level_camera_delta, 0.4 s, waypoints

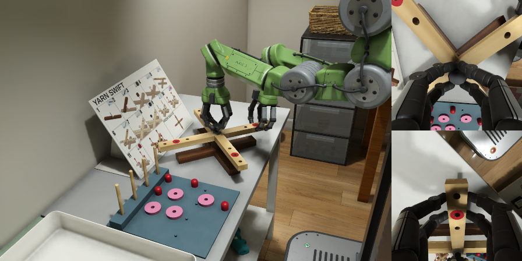R 199 628 1123, -19 98 -6, 33 0 -95, 27, tips 18 -21 146, 18 22 146, -18 21 146, -18 -21 146. L 42 592 1072, 0 100 -1, 94 -1 -34, 1, tips 21 8 144, 18 -10 145, -18 -10 145, -18 13 147. Base. Camera 703, -3 49 87, 100 5 0

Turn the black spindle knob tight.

R501500500500500500485t500512495i499483494m499482493r500518494 L502501501502598500499t498493497i500516492m500516493r500479491 B500500500
